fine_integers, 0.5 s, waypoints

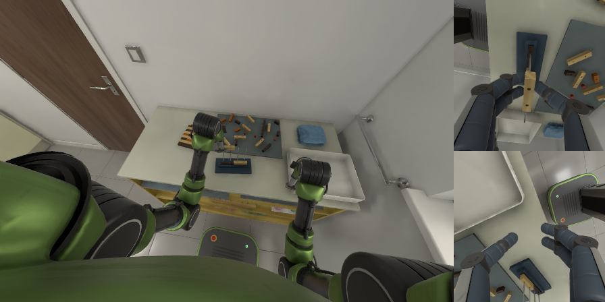R 418 -219 155, 0 0 -100, -97 26 0, 34, tips 0 -26 146, 12 25 147, -12 25 147. L 501 122 204, 3 -19 -98, 98 19 -1, 12, tips 0 15 145, 12 -14 147, -12 -14 147. Base. Camera 102 14 801, 53 11 -84, 21 -98 0
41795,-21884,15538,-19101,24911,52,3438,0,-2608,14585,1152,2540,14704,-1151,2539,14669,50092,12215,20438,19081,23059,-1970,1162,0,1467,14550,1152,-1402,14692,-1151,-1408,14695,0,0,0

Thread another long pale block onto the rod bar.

41783,-21864,15541,-19101,24912,55,3449,0,-2615,14581,1152,2580,14696,-1151,2517,14661,49936,12577,11089,17029,20487,-5134,0,0,1071,14426,1151,-1133,14597,-1151,-1133,14597,0,-1,0
